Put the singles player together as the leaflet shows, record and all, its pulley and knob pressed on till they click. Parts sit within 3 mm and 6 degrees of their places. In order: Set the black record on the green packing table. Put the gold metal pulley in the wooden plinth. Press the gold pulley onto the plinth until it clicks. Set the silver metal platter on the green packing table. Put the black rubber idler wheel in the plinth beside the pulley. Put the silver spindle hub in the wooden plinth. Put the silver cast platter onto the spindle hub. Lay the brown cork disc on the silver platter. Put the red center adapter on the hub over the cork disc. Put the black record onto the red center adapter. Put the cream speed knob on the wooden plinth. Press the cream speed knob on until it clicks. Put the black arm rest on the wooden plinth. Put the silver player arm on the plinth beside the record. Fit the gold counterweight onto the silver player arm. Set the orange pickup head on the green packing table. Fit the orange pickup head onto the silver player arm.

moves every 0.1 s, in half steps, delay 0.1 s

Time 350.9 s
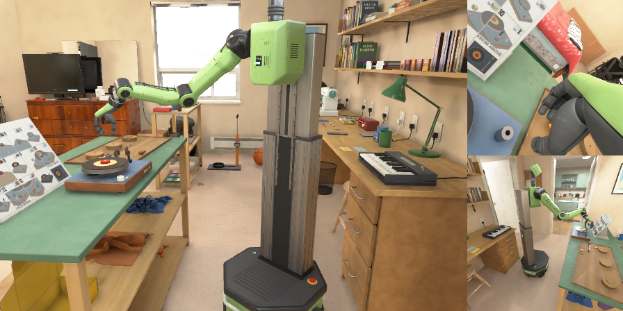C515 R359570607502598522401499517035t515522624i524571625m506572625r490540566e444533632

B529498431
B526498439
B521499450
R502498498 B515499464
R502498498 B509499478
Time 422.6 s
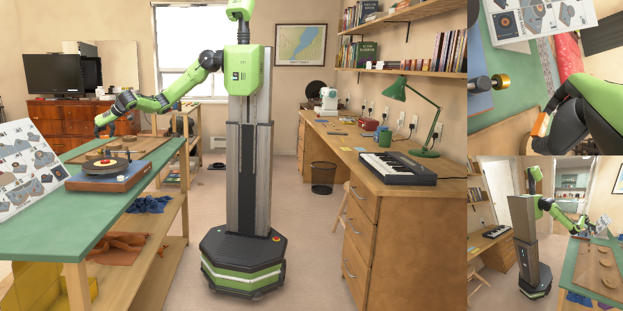C515 R349578616474584547411499454022t515522624i515572626m507545563r490543556e405548680

B565504564
R502500496 B566504565
B567504565
B564504562
B558503557
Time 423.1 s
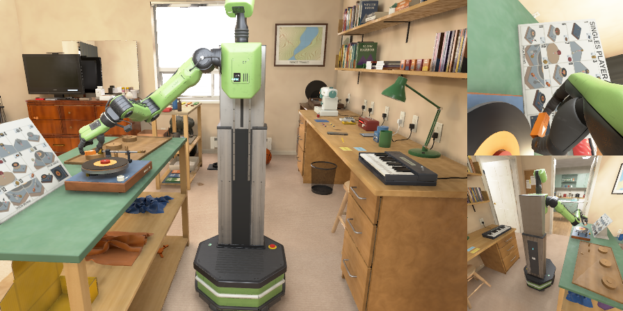C515 R363578546464584540424499435022t515522624i515572626m507545563r490543556e403548622

B550503549
B540502539
B528501527
Rt502510498i501491498 B515501513
R498498508
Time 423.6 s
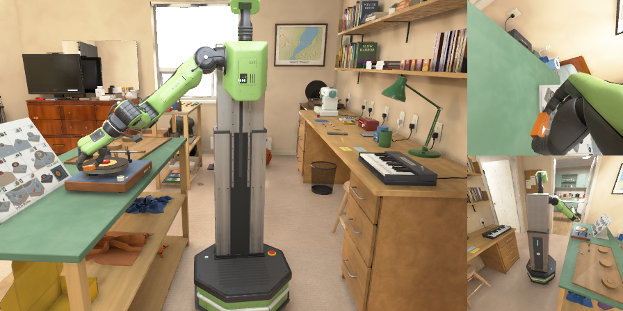C515 R381578504459584535434499425022t515522624i515572626m507545563r490543556e410548581

Rt501509498i500492498
hold
hold
hold
R500500498
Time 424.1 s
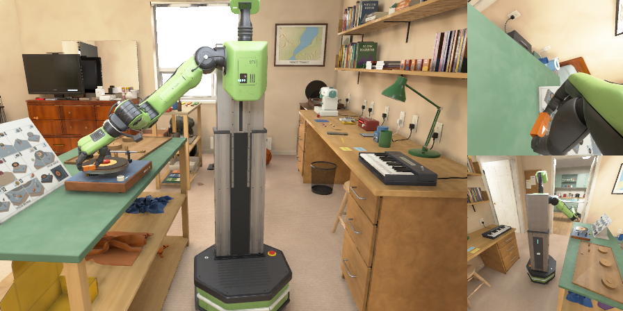C515 R381578504459584534434499425021t515522624i515572625m507545563r490543556e410548579

hold
hold
hold
hold
R500516498500500498500 B500500500
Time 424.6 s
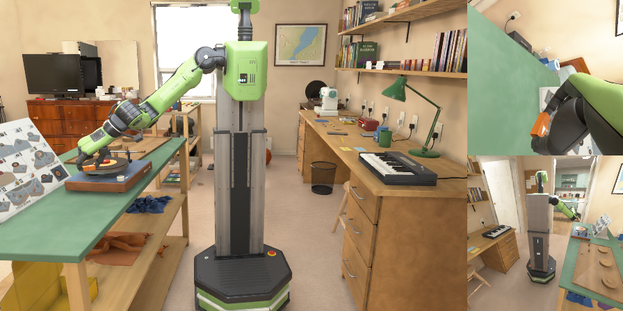C515 R381578504459584534435499424021t515522624i515572625m507545563r490543556e410548579

R498534496500500496500
R498554494500500494500
R498566494498498492500
R500574496498498492500t499508499
R502574498498498492500t499509499i502490499
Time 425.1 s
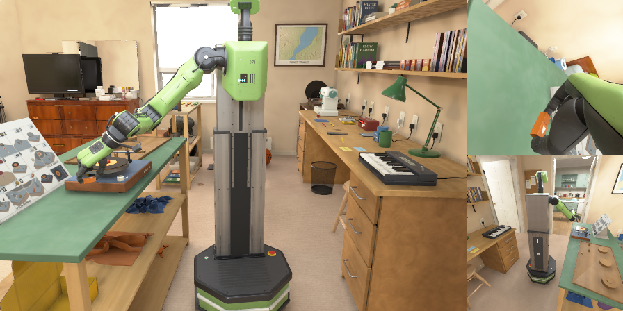C515 R381590503463587533435501424021t515522624i515572625m507545563r490543556e413551579

R504564498498498492500t499508499i502491499
R502552500498498494500t500509498
R502540500498500496500
R502530502498500496500
R504522502
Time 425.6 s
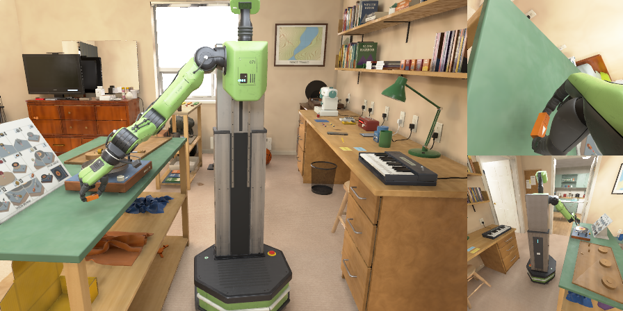C515 R381605502468589532436504423022t514522624i516572625m507545563r490543556e416555580

R504520502500498498500
R502518502500498498500
R502518502500498498500
R502518500500496498500
R500518500500494500500t501508499
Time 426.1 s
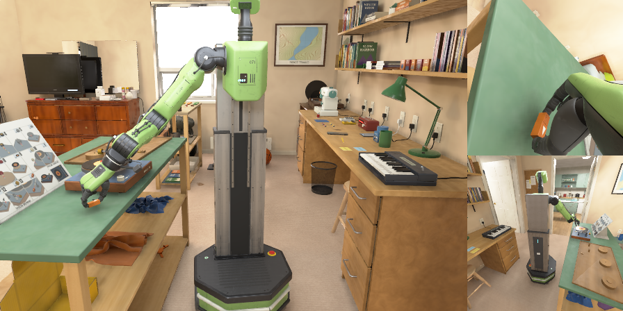C515 R382610503469590531437505422022t514522624i516572625m507545563r490543556e418556581

R500514502500494500500
R502508502
R502504500500498500500
hold
Rt502509498
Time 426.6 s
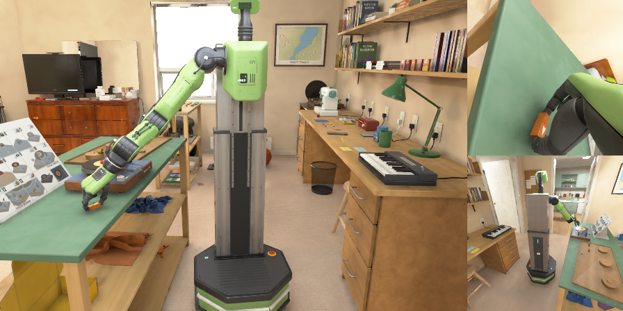C515 R382612503468590530440505420022t514522624i515572625m507545563r490543556e418557582

Rt502511498i501490498
Rt501509498i500492498
Rt499503500i500497500
Rt499499500i500501500
Rt499498500i501502500
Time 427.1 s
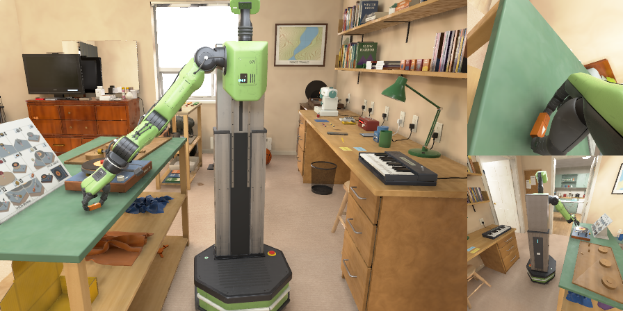C515 R382612503468590530440505420023t515521625i515572625m507545563r490543556e418557582

Rt500497500i501504500
Rt500496500i501505500
Rt500494500i500508500m500499505r500498504
Rt500496500i500509500m500498507r500499505
Ri500508500m500499509r500499505
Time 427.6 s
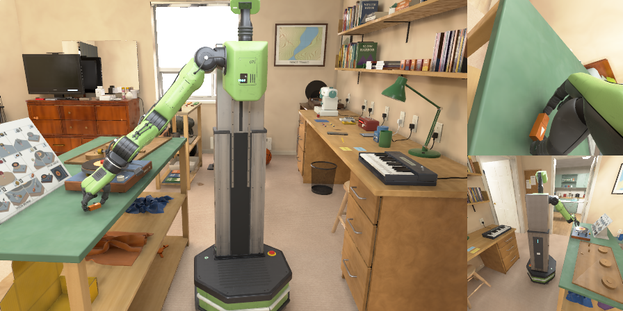C515 R382612503468590530440505420031t514515625i515577625m507544565r490542558e418557582

Rr500499506
R500498500m500501504
R502488498r500499504
R504474496500502502500i500499501
R508458494500504502500i500497501
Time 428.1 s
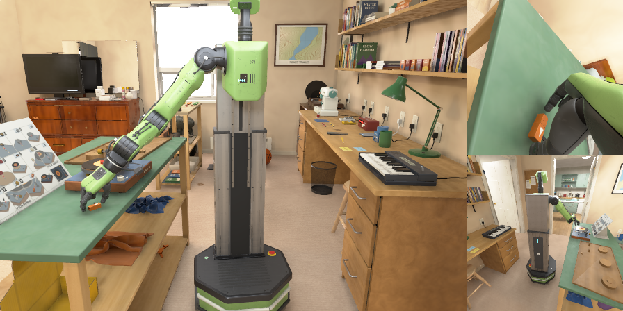C515 R382611503467590530440505420035t514514625i515584625m507544573r490541565e418557582

R508446492500506502500i500496500
R503430490500512502500
R501418490502516502500
R500414492502516502500
R500418498502516502500
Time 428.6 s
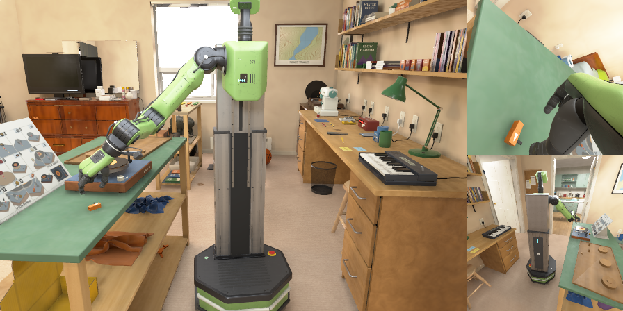C515 R383594500469589533432504426033t514514625i515579625m507544574r490540566e416554578

R500430502500514502500
R502446504500512502500t501503500i500496500
R510464501500506500500t501511500i500488500
R520482497500502498500t501511500
R538498492496496496500t500502500i500498500
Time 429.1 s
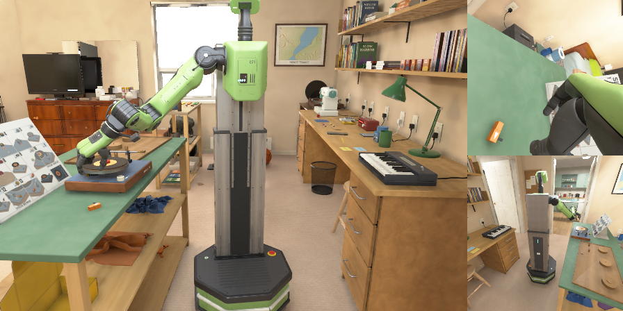C515 R385580501471589536426503433024t515520625i515572625m507544574r490540566e414549573

R556508489492492492500t500508498i500493498m500500499r500500499
R577516486490488491500t500501500i499500500m499500501r500500501
R593516483487484487500t500507499i500492499m499500500r500500499
R603516483485484485500t501511498i502488498m500500497r500500497
R607512487483484483500t500501500i500499500m500500501r500499500
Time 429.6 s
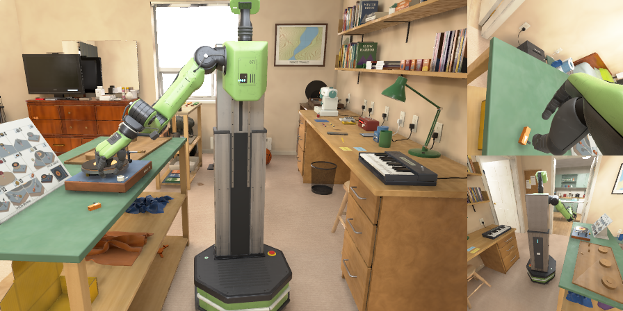C515 R403582497475594525433503426013t515527624i515566625m506544574r490541565e420555574

R610508490483484483500t499497501i499505501r500500501
R608502496483486483500m500500502
R598498499485488483500
R586496500487490483500t500499500
R570496500489492487500
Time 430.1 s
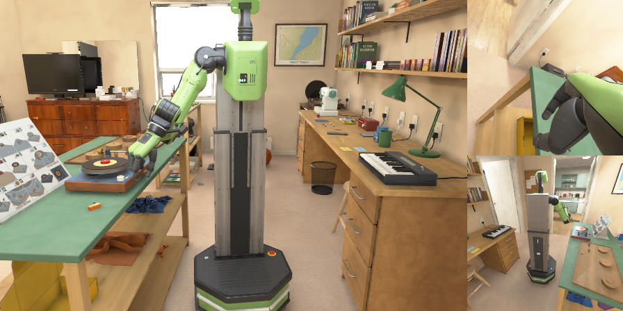C515 R430583495488599509443500418014t515527624i515567625m506544574r490540566e430564577

R556494503489494489500
R540494504494496492500
R528496503496498494500
R516498501498498496500
hold
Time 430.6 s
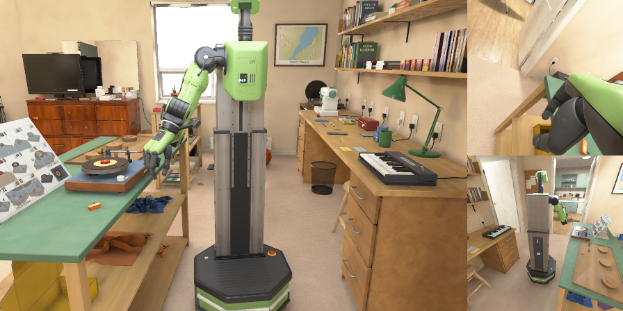C515 R441582496495600502447499415014t515526624i515567625m506544574r490540566e437568579

hold
hold
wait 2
B503500499
B507500498
B513500497
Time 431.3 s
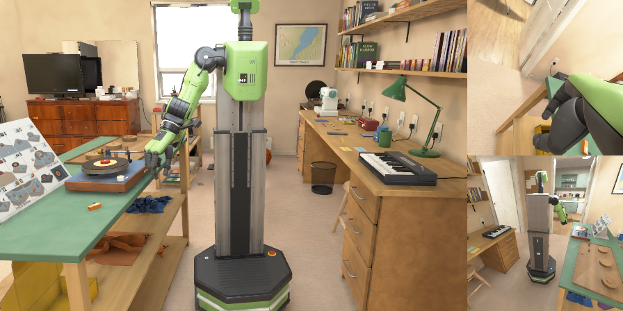C515 R442582495496600502447499415014t515526624i515567625m506544574r490540566e437568579

B519500495
B525500494
B529500492
B534500490
B540499489
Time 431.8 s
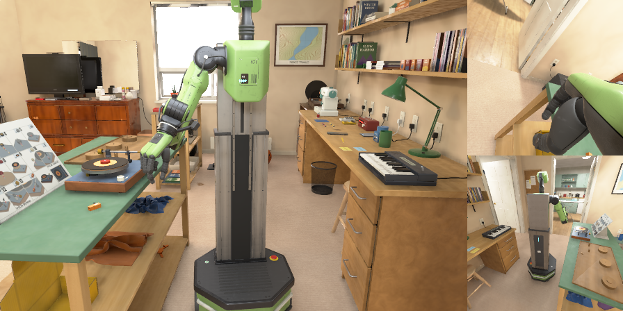C515 R441582485496600502446499416014t515526624i515567625m506544574r490540566e438568569

B545499489
B549499490
B553499490
B557499488
B561499487
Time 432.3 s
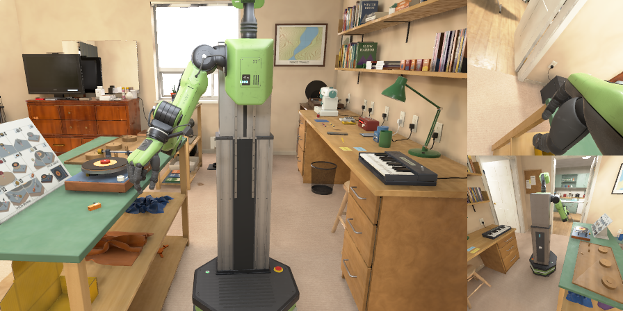C515 R437582463496600502442499419014t515526624i515567625m506544574r490540566e438568549

B564499486
B567499485
B570499485
B573499484
B575499484
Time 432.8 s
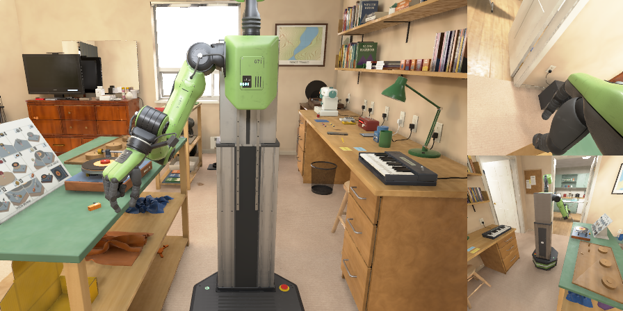C515 R431582432496600502438499422014t515526624i515567625m506544574r490540566e436568519

B576499483
B576499483
B578499482
B578499482
B578498482
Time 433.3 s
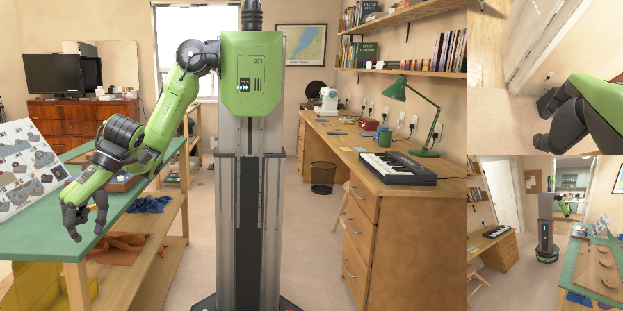C515 R423582398496600502433499426014t515526624i515567625m506544574r490540566e433568484

B577498482
B576499484
B576499486
B574499484
B571499483
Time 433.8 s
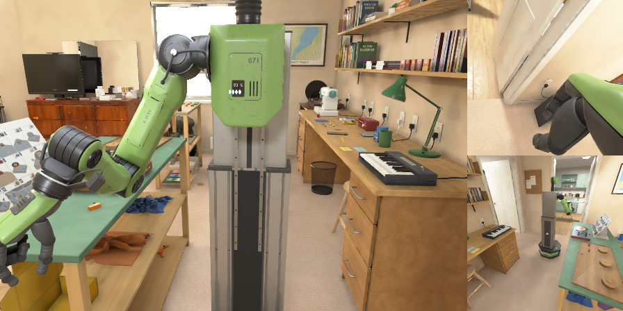C515 R412582364496600503429499430014t515526624i515567625m506544574r490540566e428568449

B569499484
B567499485
B563499486
B559499487
B556499488
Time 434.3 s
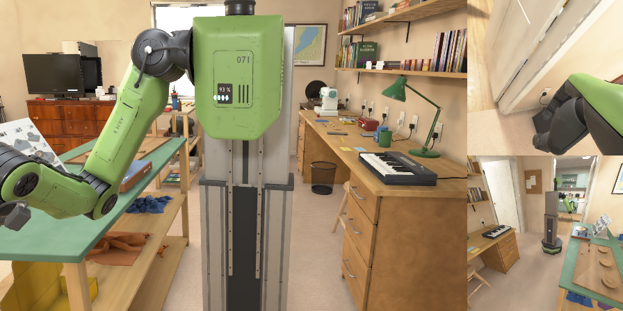C515 R400582335496600503425499434014t515526624i515567625m506544574r490540566e421568419

B552499489
B547499490
R500500500 B542500492
B538500493
B533500493
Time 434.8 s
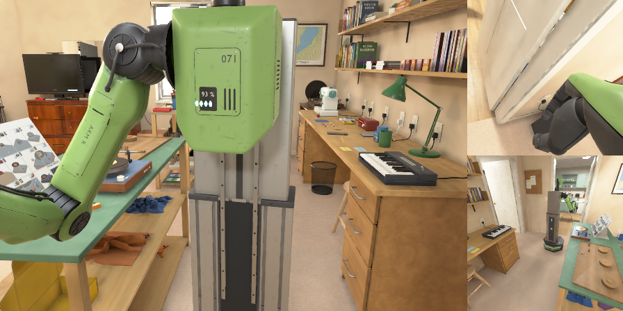C515 R392582314497600503422499437014t515526624i515567625m506544574r490540566e415568397

B527500493
B522500495
B517500496
B511500497
hold
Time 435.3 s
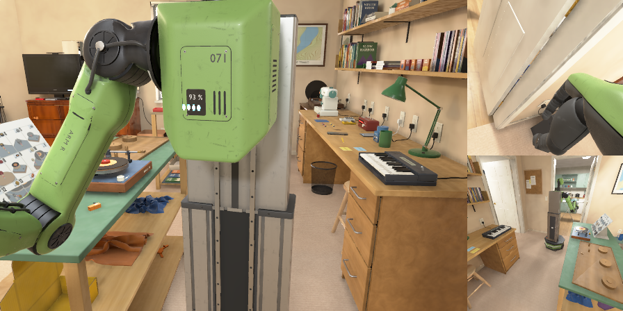C515 R387582304497600503421499438014t515526624i515567625m506544574r490540566e412568385

B501500497
B500500491
B500500483
B500500475
B500500468
